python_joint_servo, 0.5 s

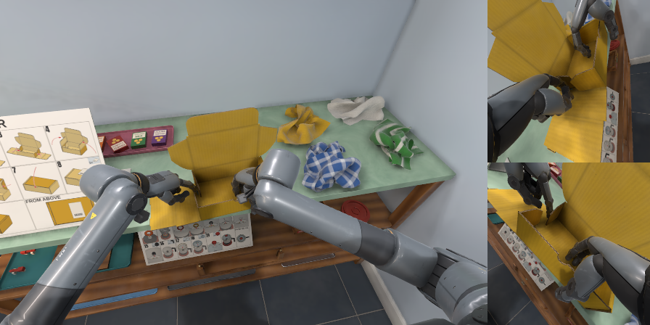R joints 17 40 -42 124 25 -77 40, 487 -91 842, -10 1 -99, 94 33 -9, 60, tips 17 8 124, 27 85 125, 6 84 124, -16 85 121. L joints 11 32 -26 118 41 -69 -8, 520 107 841, 5 -4 -100, -66 75 -7, 0, tips 35 -77 94, 29 -109 121, 6 -40 65, -13 -38 59. Torso joints 641. Base. Camera 123 -15 1396, 67 -13 -73, -19 -98 0
right.servo_j([0.303, 0.704, -0.736, 2.157, 0.428, -1.344, 0.704])
right.gripper.move(0.060)
right.move_thumb(0.017, 0.008, 0.124)
right.move_index(0.027, 0.085, 0.125)
right.move_middle(0.006, 0.084, 0.124)
right.move_ring(-0.016, 0.085, 0.121)
left.servo_j([0.191, 0.550, -0.448, 2.053, 0.710, -1.207, -0.140])
left.gripper.move(0.000)
left.move_thumb(0.035, -0.077, 0.094)
left.move_index(0.029, -0.109, 0.121)
left.move_middle(0.006, -0.040, 0.065)
left.move_ring(-0.013, -0.038, 0.059)
torso.move(0.641)
base.move(0.000, 0.000, 0.000)

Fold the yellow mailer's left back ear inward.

right.servo_j([0.311, 0.694, -0.743, 2.116, 0.468, -1.343, 0.690])
right.gripper.move(0.070)
right.move_middle(0.006, 0.104, 0.126)
left.servo_j([0.311, 0.469, -0.509, 1.913, 0.677, -1.188, -0.105])
left.move_index(0.029, -0.110, 0.120)
torso.move(0.640)
